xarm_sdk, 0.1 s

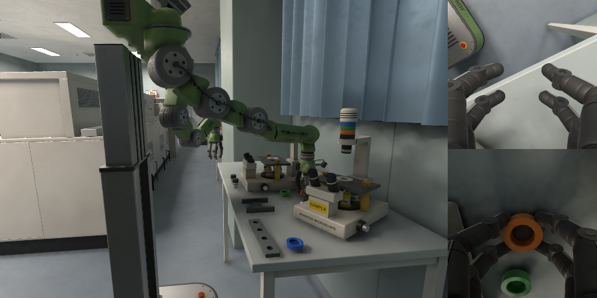R 628 27 820, 0 0 -100, 1 -100 0, 25, tips 19 -20 146, 18 21 146, -18 21 146, -18 -21 146. L 260 513 896, 0 0 -100, 49 87 0, 42, tips 19 29 146, 18 -29 146, -18 -29 146, -18 29 147. Base. Camera 164 -934 1195, 10 98 -17, 99 -10 -2
right.set_servo_cartesian([628.3, 26.8, 820.1, 180.0, -0.1, 0.3])
right.set_gripper_position(168)
right.move_thumb(18.9, -19.9, 146.4)
right.move_index(18.4, 21.1, 146.0)
right.move_middle(-18.4, 21.1, 146.3)
right.move_ring(-18.4, -20.6, 146.0)
left.set_servo_cartesian([259.9, 513.5, 895.8, -179.8, 0.1, 150.4])
left.set_gripper_position(281)
left.move_thumb(18.9, 28.8, 146.4)
left.move_index(18.4, -28.9, 146.3)
left.move_middle(-18.4, -28.9, 146.1)
left.move_ring(-18.4, 29.1, 146.7)
base.move(0.0, 0.0, 0.0)

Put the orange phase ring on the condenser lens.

right.set_servo_cartesian([628.1, 26.6, 825.5, 180.0, -0.1, 0.3])
right.set_gripper_position(61)
right.move_thumb(18.6, -4.3, 139.8)
right.move_index(18.4, -0.8, 136.9)
right.move_middle(-18.4, -1.7, 136.6)
right.move_ring(-18.4, 1.2, 137.0)
left.set_servo_cartesian([259.9, 513.4, 895.7, -179.8, 0.1, 150.4])
left.move_thumb(18.9, 29.2, 146.0)
left.move_index(18.4, -29.4, 146.3)
left.move_middle(-18.4, -29.2, 146.2)
left.move_ring(-18.4, 29.3, 146.2)
base.move(-0.1, 0.0, 0.0)
